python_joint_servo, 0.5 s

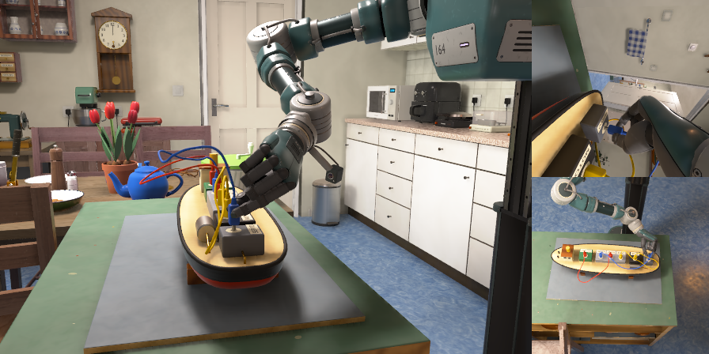R joints 79 26 -119 117 -14 -43 33, 468 117 971, 80 14 -58, -15 99 3, 1, tips 14 37 125, 16 60 125, 6 45 63, -10 43 56, -22 41 51. Torso joints 806. Camera 496 734 1136, -11 -98 -19, -99 11 0
arm.servo_j([1.371, 0.451, -2.081, 2.043, -0.237, -0.751, 0.573])
arm.gripper.move(0.001)
arm.move_thumb(0.014, 0.037, 0.125)
arm.move_index(0.016, 0.060, 0.125)
arm.move_middle(0.006, 0.045, 0.063)
arm.move_ring(-0.010, 0.043, 0.056)
arm.move_little(-0.022, 0.041, 0.051)
torso.move(0.806)

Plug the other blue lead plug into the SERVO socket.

arm.servo_j([1.337, 0.468, -2.072, 2.025, -0.285, -0.728, 0.587])
arm.gripper.move(0.000)
arm.move_thumb(0.019, 0.070, 0.108)
arm.move_index(0.022, 0.027, 0.109)
arm.move_middle(0.006, 0.045, 0.062)
